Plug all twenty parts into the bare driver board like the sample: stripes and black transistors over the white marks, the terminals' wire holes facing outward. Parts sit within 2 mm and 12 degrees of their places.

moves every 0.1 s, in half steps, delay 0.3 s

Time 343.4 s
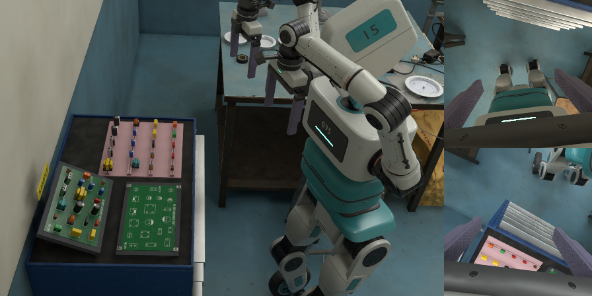C540 R533727628500600500539500408128e585681677 L557719548500600500461500592128e608669496

hold
B500500506
B500500521
R499500498 B500500538
B500500551
L501500497 B500500555
B500500549
B500500535
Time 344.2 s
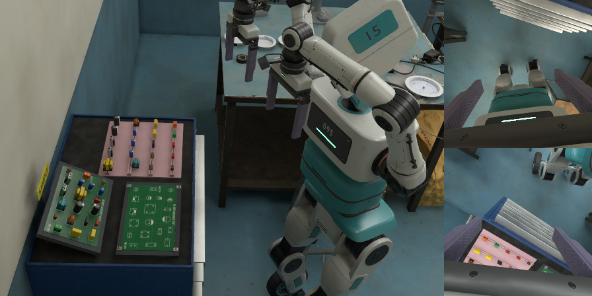C540 R529727620500600500547500411128e579681675 L559719543500600500453500588128e613669495

B500500517
L499500503 B505500500
B517500489
B531500483
R494502496 B543499478
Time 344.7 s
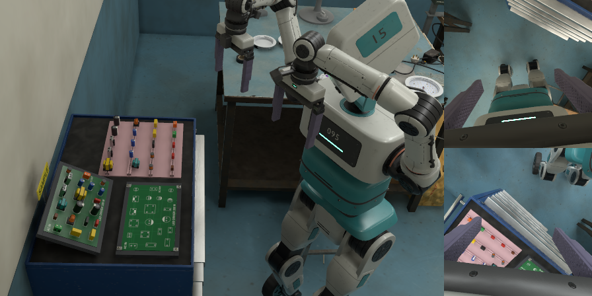C540 R524727606500600500558500419128e564681665 L564719533500600500442500581128e625669493

R495502498 B552498473
B558498470
R499500503 B560499468
R500500500 B559499469
L500500500 B554498471
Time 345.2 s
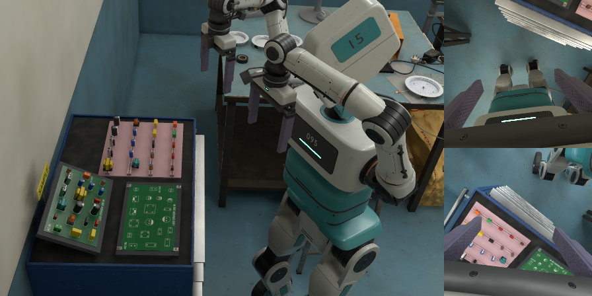C540 R509727603500600500551500414128e555681660 L543719527500600500449500586128e604669483

B546498475
B535499481
R503498501 B523500488
R504498498
hold
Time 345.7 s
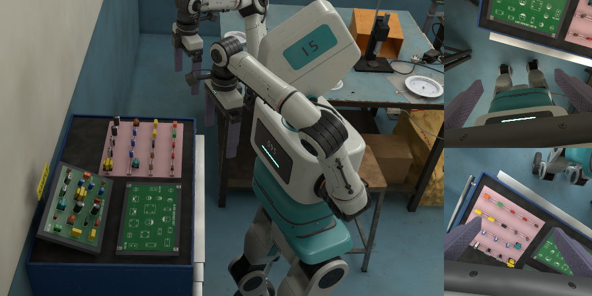C540 R487727600500600500541500409128e539682652 L513719521500600500459500591128e568669471

hold
hold
hold
hold
hold
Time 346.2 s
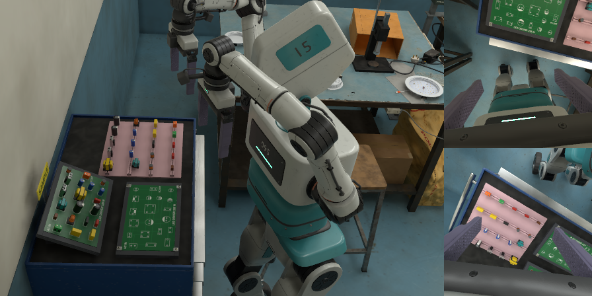C540 R485727600500600500540500408128e536681650 L510719521500600500460500592128e561669469

hold
hold
hold
R499500503
R498504510498504501500
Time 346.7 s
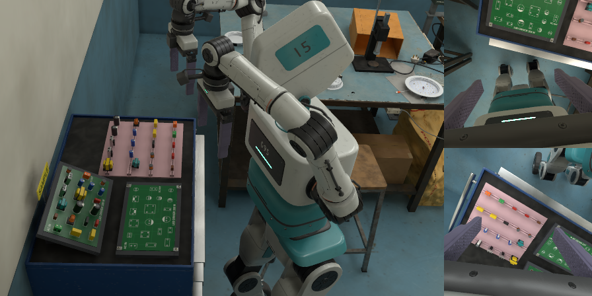C540 R485727600500600500540500408128e536681650 L509719521500600500460500592128e561669469

R493508520494510502500
R489514531492516501500
R484520539492520501500
R479528543489522500500
R477536544487524501500e497560545
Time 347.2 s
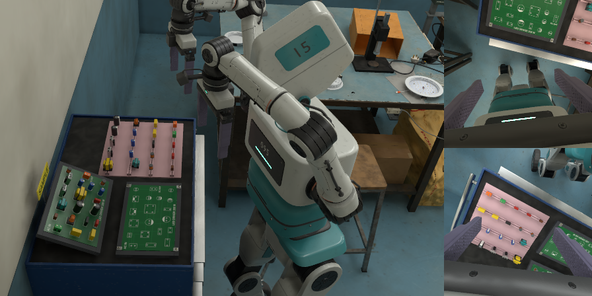C540 R484728603499600497535498406128e537684652 L509719521500600500460500592128e561669468

R477546542487524499500e491572545
R474558537486524497500e485578541
R472568527487524495500e476584536
R469574513489522494500e466584527
R466576497491518493500e453586517
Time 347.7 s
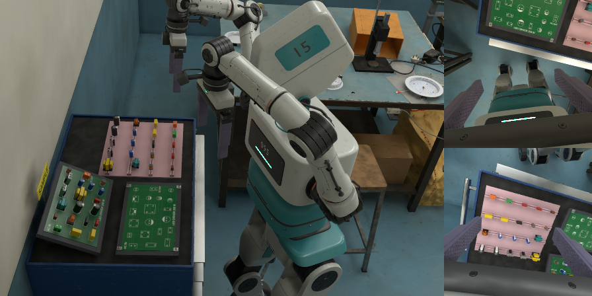C540 R478738614498599485514485402128e536699663 L509719521500600500460500592128e561669468

R463576479493512494500e442584507
R460574462498508494500e434580497
R461566447500506496500e425570486
R462556436504502498500e422556474
R464546429508498503500e423544465
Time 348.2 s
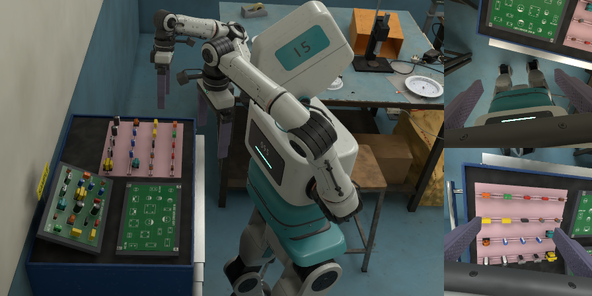C540 R468759614500597475496475403128e526723670 L509719521500600500460500592128e561669468

R465536426509496507500e424528458 Le499496498
R467524427511496511500e429512454 Le499502498
R469512431514496514500e434500452 Le500506500
R473508435514496514500e441492453
R476502443513496516500e453486455 Le499496498
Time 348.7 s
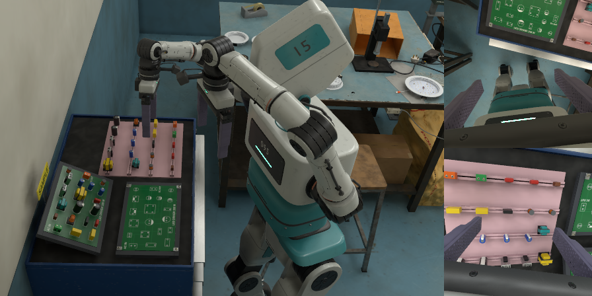C540 R458772595499598481496481402128e504737662 L509719521500600500460500592128e561668468

R480498452511496517500e464482461
R484494461511498515500e472480469
R485492469507498512500e478482473
R489494479506498508500e486486482
R495498487502498506500e490496487
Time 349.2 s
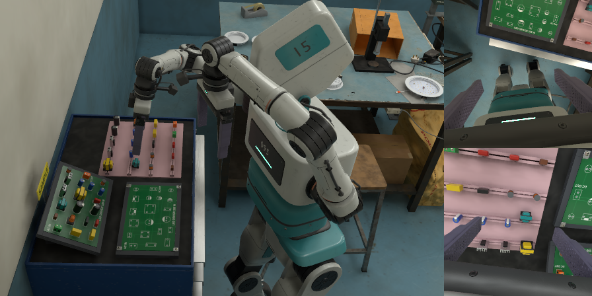C540 R451773579485599494501494400128e488735649 L509719521500600500460500592128e561669468

Re498498496
R500500500 Le502498499
hold
R500498500500500500500
R500502500500500500460
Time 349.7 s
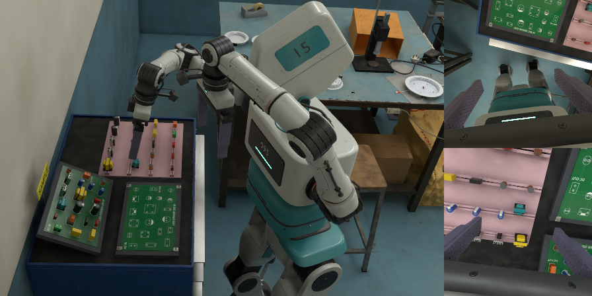C540 R449773575480598498503498400128e484731644 L509720521500600500460500592128e561669468

R500504500500500500460 L500500496
R500510500500500500460 L501500493
R500520500 L505500476
R500532500500500500460 L508500458
R502540499502500499460 L513500438
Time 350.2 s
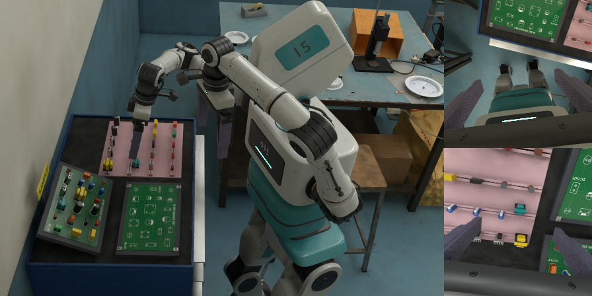C540 R449773575480598498503498400128e485731644 L509719520500600500460500592128e561669468

R502544499502502499460 L516500424e531508446
R500536500500500500479 L517500417e536510446
R500524500 L517498417e533514445
R500514500 L517498417e531516446
L516500415e533518449
